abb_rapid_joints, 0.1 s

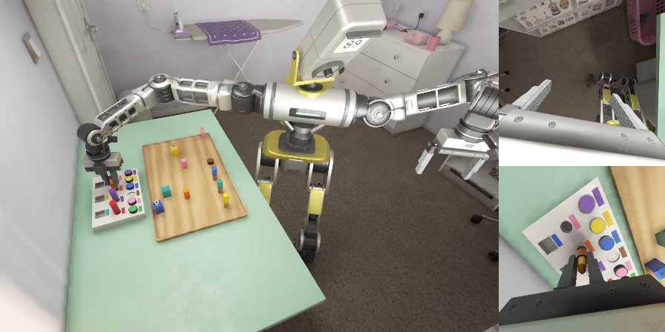R joints 76 95 -89 69 -84 79 -41, 287 -665 72, 0 0 -100, -24 97 0, 19. L joints 20 110 5 120 120 -102 31, 282 372 297, 0 0 -100, 0 -100 0, 110. Torso joints 339. Base. Camera 892 -84 781, -74 -10 -67, -15 99 3
T_ROB_R: MoveAbsJ [76.4,95.2,-88.9,69.2,-84.3,78.8,-40.7], vmax, fine, tool0;
T_ROB_R: g_MoveTo 19.1;
T_ROB_L: MoveAbsJ [20.0,110.2,5.5,120.3,120.3,-101.7,30.8], vmax, fine, tool0;
T_ROB_L: g_MoveTo 110.0;
Set_torso [338.6];
Set_base [0.0,0.0,0.0];

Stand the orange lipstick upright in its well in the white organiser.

T_ROB_R: MoveAbsJ [75.9,95.3,-89.5,69.1,-83.9,77.9,-40.9], vmax, fine, tool0;
T_ROB_R: g_MoveTo 0.3;
